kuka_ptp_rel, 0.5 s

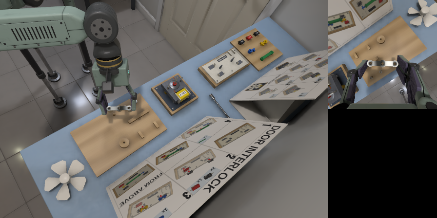R joints 37 109 -78 110 -90 91 98, 728 158 97, 39 -3 -92, -37 -92 -13, 74. Torso joints 591. Camera 979 96 642, -32 31 -90, 42 89 16

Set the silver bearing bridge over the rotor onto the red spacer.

PTP_REL {A1 -13.04, A2 2.27, A3 2.00, A4 -7.16, A5 2.34, A6 -1.16, A7 -10.20}
GRIP(64.7)
